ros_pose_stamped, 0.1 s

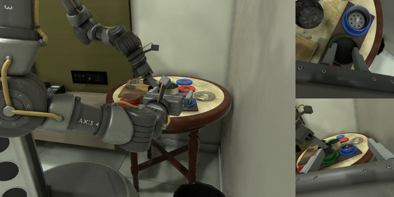R 395 -105 270, 72 69 0, 69 -72 0, 110. L 420 77 230, 48 -12 -87, -25 -97 0, 40. Base. Camera 56 -697 532, 36 85 -38, 91 -40 -4
right_pose: {position: {x: 0.3949, y: -0.1048, z: 0.2696}, orientation: {x: -0.656, y: -0.262, z: -0.657, w: 0.263}}
right_gripper: {position: 0.1100}
left_pose: {position: {x: 0.4200, y: 0.0766, z: 0.2303}, orientation: {x: 0.958, y: -0.124, z: 0.257, w: 0.031}}
left_gripper: {position: 0.0395}
base: {forward: 0.0000, left: 0.0000, turn_left: 0.000}

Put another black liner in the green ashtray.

right_pose: {position: {x: 0.3950, y: -0.1050, z: 0.2695}, orientation: {x: -0.656, y: -0.263, z: -0.657, w: 0.263}}
left_pose: {position: {x: 0.4200, y: 0.0766, z: 0.2222}, orientation: {x: 0.958, y: -0.123, z: 0.257, w: 0.031}}
left_gripper: {position: 0.0450}
